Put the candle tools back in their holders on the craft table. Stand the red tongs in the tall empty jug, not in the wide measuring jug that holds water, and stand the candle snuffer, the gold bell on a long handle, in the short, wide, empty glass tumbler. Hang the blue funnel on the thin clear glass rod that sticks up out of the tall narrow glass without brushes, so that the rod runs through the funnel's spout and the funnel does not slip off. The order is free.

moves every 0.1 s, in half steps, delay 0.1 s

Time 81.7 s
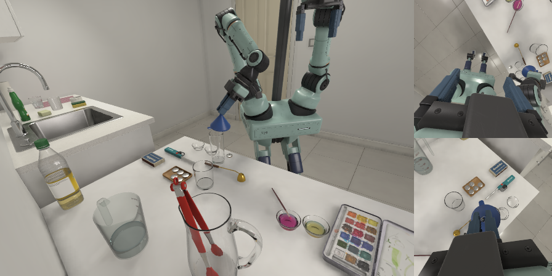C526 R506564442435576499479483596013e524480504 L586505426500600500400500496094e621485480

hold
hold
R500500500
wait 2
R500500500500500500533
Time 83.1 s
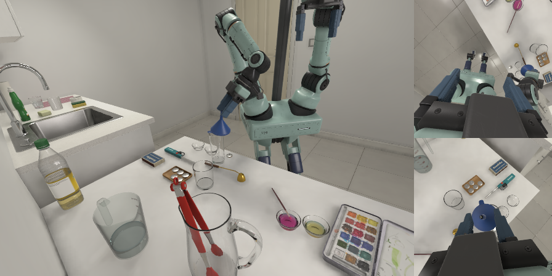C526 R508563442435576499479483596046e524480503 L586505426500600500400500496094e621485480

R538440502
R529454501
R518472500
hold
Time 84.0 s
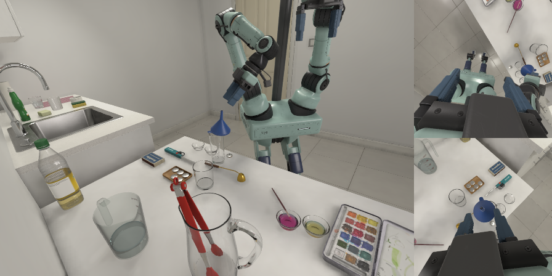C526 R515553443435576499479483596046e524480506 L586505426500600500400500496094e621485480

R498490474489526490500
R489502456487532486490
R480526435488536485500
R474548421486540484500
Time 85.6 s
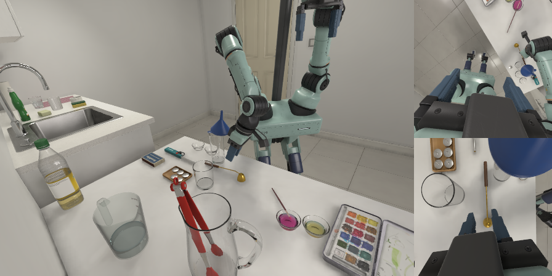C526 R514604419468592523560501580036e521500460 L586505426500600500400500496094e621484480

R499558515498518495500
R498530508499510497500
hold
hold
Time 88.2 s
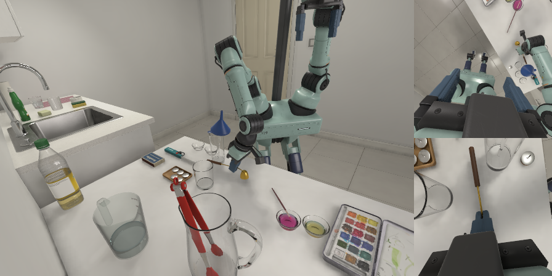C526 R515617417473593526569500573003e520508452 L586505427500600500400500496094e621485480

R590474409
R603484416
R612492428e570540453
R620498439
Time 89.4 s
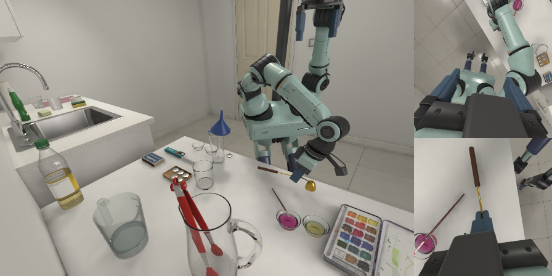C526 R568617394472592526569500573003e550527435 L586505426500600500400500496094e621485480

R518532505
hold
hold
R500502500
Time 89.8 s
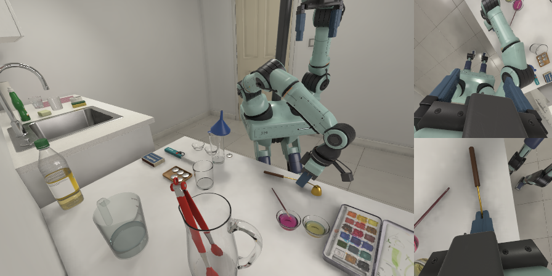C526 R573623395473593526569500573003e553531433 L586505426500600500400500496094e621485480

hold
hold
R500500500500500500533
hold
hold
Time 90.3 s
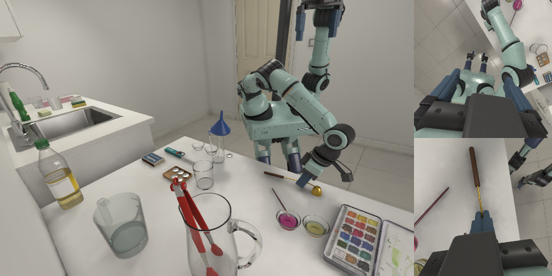C526 R573624395473593526569500573021e553531433 L586505426500600500400500496094e621485480

hold
R499492497497500496500
R500476491491500491500
R496454482483500484500
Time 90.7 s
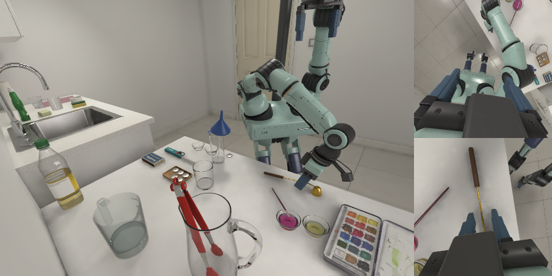C526 R573623395473593525569500573036e553531433 L586505426500600500400500496094e621485480

R489434469478500477500
R476424465474500473500
R462422464471500469500
R454432476467500467500
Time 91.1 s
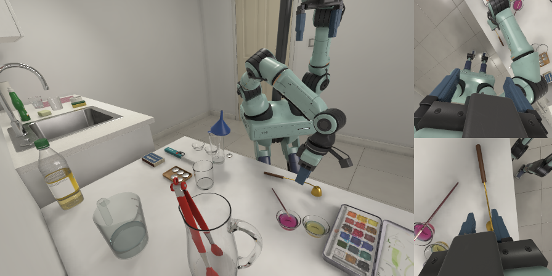C526 R571613390486598514568500573036e546522437 L586505426500600500400500496094e621485480

R450446492468500465500e414424566
R450466517468500465500
R455486539470500466500
R461508561469500468500
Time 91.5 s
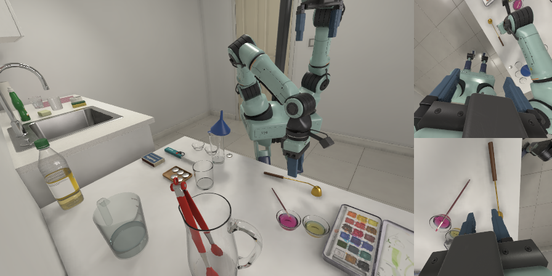C526 R563605389505600496568500573036e532509447 L586505426500600500400500496094e621485480

R468526578469500468500
R479540584467500467500
R489548582469500468500
R499544567473500470500
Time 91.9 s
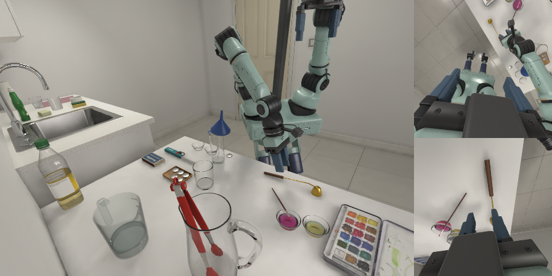C526 R558609401523595478568500573036e520501459 L586505426500600500400500496094e621485480

R504536545475500474500
R506524523483500480500
R506514510490500488500
hold
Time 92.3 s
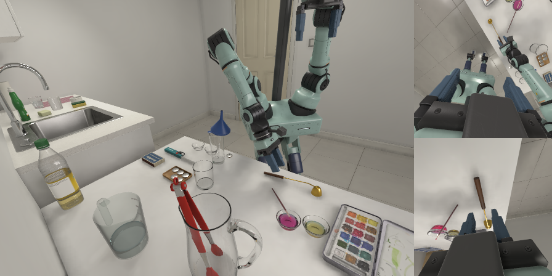C526 R558615409535587467568500573036e513501463 L586505426500600500400500496094e621485480

hold
R500500500
hold
R501502498
R505520494
R513540489
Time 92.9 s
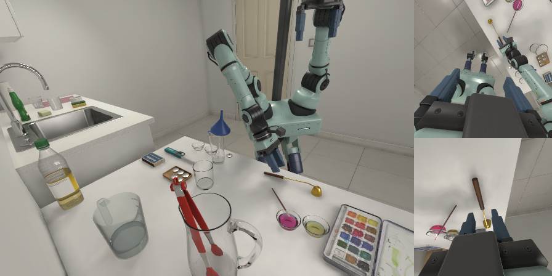C526 R558615409537587466568500573036e512502463 L586505426500600500400500496094e621485480

R517554484500502500500
R517552484
R513536489
hold
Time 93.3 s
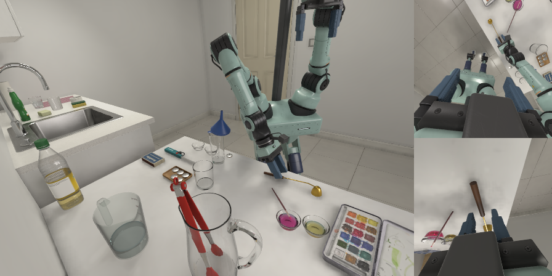C526 R561622407537587466569500573036e516506456 L586505426500600500400500496094e621485480

R501506498
R500502500500500500483
hold
hold
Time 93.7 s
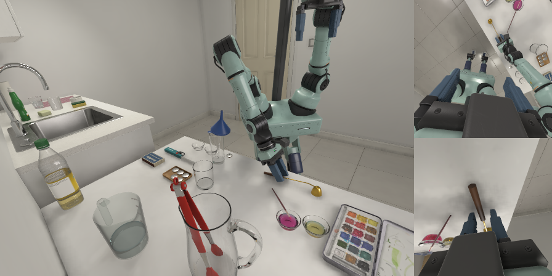C526 R561624406536587466569500572019e518508454 L586505426500600500400500496094e621485480

hold
R500500500500500500481
hold
hold
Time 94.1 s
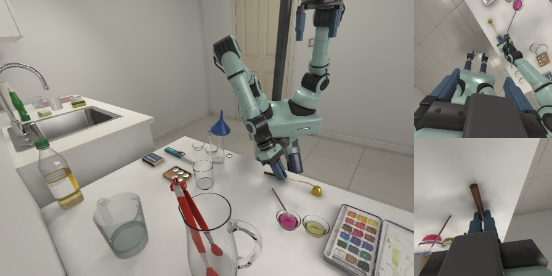C526 R561625406536587466569500573010e518508454 L586505426500600500400500496094e621485480

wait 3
R496474503
R493448505
R484418505498498504500
R476404508497496510500
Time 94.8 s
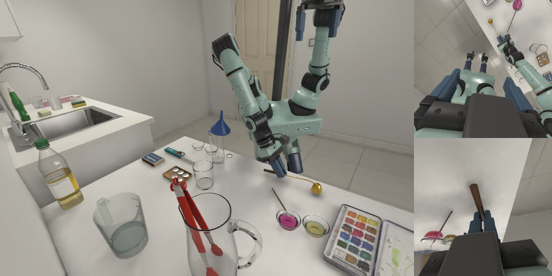C526 R561620407536587466569500572010e517506456 L586505426500600500400500496094e621485480

R465404507493492521500
R458412507491490534500
R453420505489488542500
R446426504492488545500
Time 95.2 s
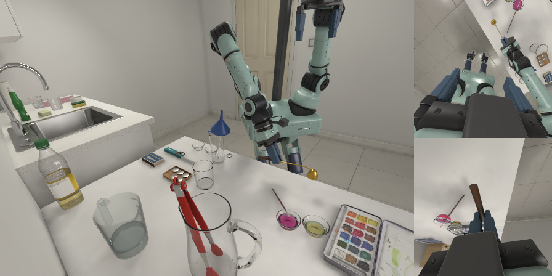C526 R555605408527589464565511575010e516495469 L586505426500600500400500496094e621485480

R440432502494486546500
R436438502494486546500
R434442501496486547500
R431444502498486546500
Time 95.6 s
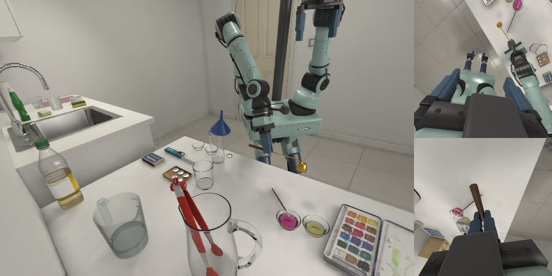C526 R546594408506592461553530579010e522487479 L586505426500600500400500496094e621485480

R429446501500486547500
R427448502500486547500
R426450504502486548500
R424452503505486547500
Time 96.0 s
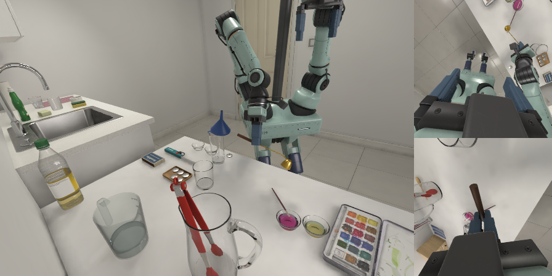C526 R534585409485591460537542583010e523484485 L586505426500600500400500496094e621485480

R424452503507486547500
R424454503507488547500
R424456503509488548500
R426458504510490546500
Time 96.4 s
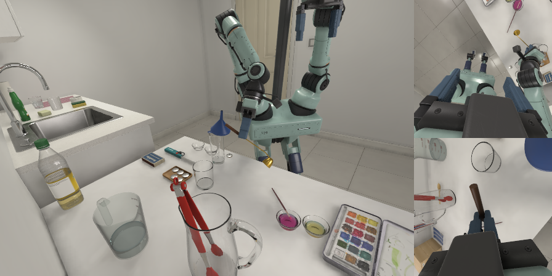C526 R522577409464585461518547586010e523483489 L586505426500600500400500496094e621485480

R427460502512490547500
R428462503514490546500
R431464502514490546500
R435466504517492545500
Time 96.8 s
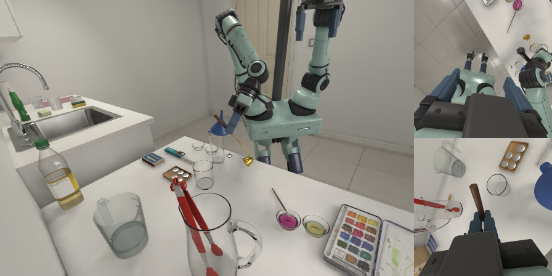C526 R510571409445576464501544590010e523483489 L586505426500600500400500496094e621485480

R439468504517494545500
R442470503519494546500
R446474504520494544500
R451478504522496545500
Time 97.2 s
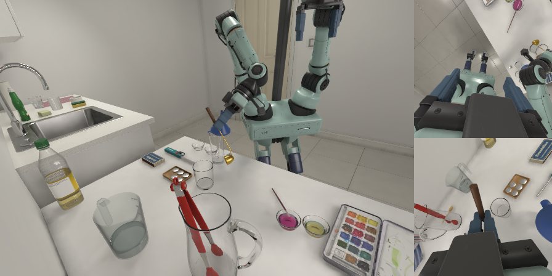C526 R499566410429563468487533593010e523484486 L586505426500600500400500496094e621485480

R457484505522498543500
R464488504524498544500
R471494503523500542500
R478500502523500539500
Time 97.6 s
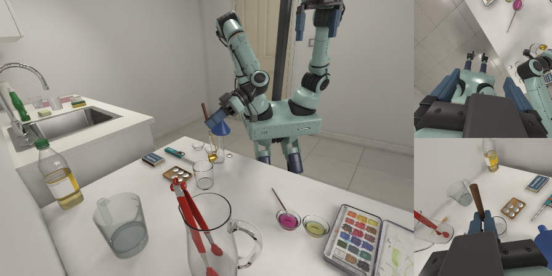C526 R492563411416547474479517596010e523486480 L586505426500600500400500496094e621485480

R485504503519502533500
R492506503517502527500
hold
hold
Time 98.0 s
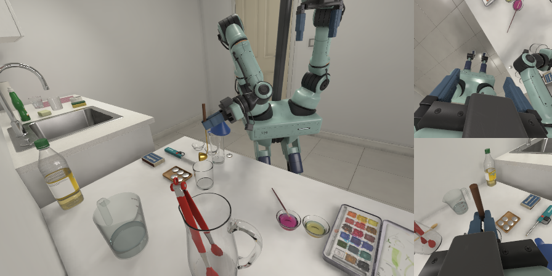C526 R490564411408532479479501598010e525490471 L586505426500600500400500496094e621485480

hold
hold
R500520500499500506500
R502540501499500511500
R505564503497500514500
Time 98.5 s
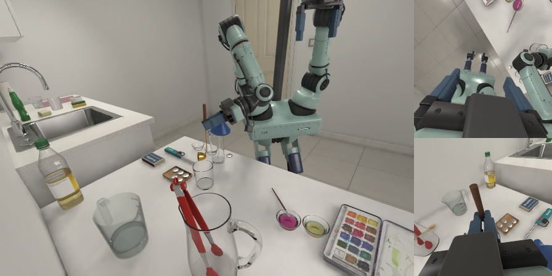C526 R490565411407530480479500598010e525492468 L586505427500600500400500496094e621485480

R508576502496500516500
R512584502495500518500
R514586503497500519500e514578413
R514584503497500519500
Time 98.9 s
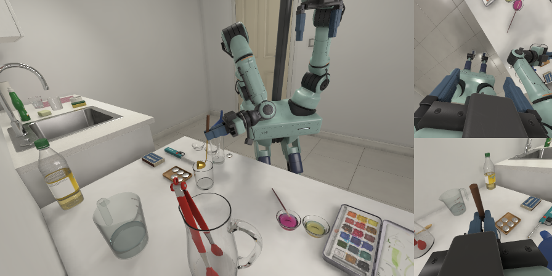C526 R491575411405523479479500598010e527499458 L586505426500600500400500496094e621485480

R512578504496500516500
R510564503498498512500
R508548502498498508500
R504530500499500506500
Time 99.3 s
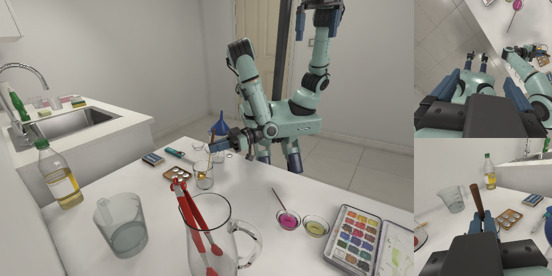C526 R493588412403513479479500598010e530512446 L586505426500600500400500496094e621485480

hold
hold
R500500500500500500500
hold
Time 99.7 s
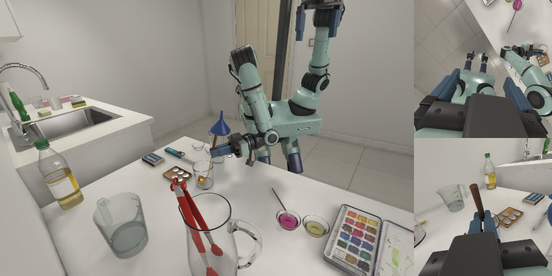C526 R494592412403510479479500598010e531516442 L586505426500600500400500496094e621485480

hold
R500500500500500500534
hold
hold
hold
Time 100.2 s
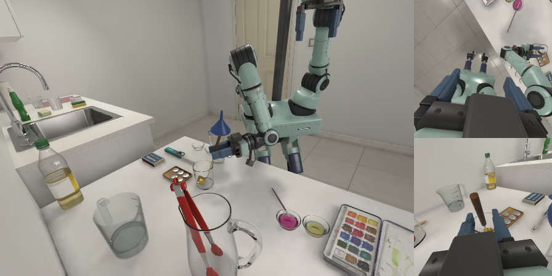C526 R494592412403510479479500598044e531516442 L586505426500600500400500496094e621485480

R512496504
R534492509
R562482512
R584470517e555476504
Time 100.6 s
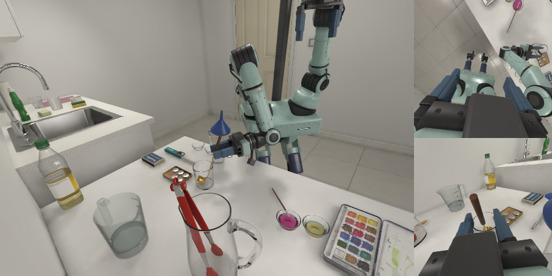C526 R496591413403510479479500598044e532516442 L586505426500600500400500496094e621485480

R595456521e573462511
R602444522e584450521
R599436522e583444532
R594428520e579442543
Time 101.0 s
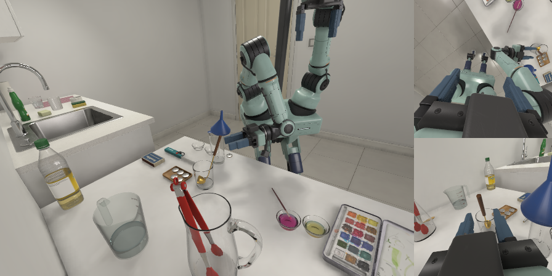C526 R512584416403510478478500598044e542511444 L586505426500600500400500496094e621485480

R578428518e563444549
R564430515e541450546
R545446510
hold
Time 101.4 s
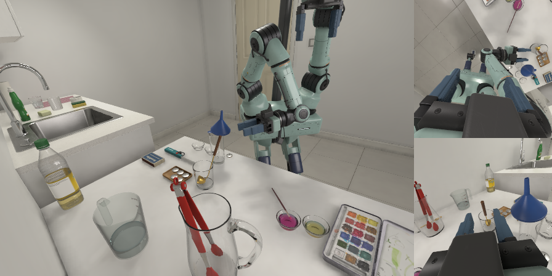C526 R524573419403510478478500598044e553501451 L586505427500600500400500496094e621485480

R509486500
hold
hold
hold
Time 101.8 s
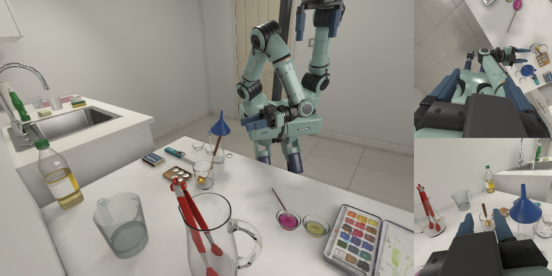C526 R526570419403510479479500598044e553499454 L586505426500600500400500496094e621485480

hold
hold
hold
hold
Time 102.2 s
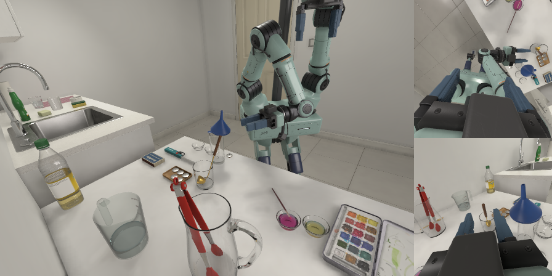C526 R526570419403510479479500598044e553499454 L586505426500600500400500496094e621485480

hold
hold
hold
hold
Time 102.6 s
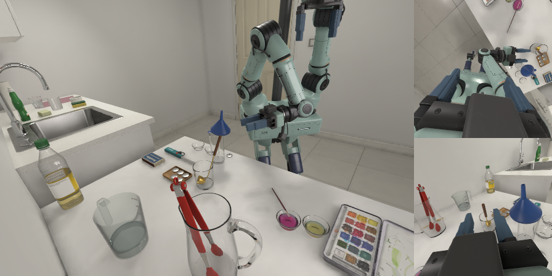C526 R526570419403510479479500598044e553499454 L586505426500600500400500496094e621485480

done
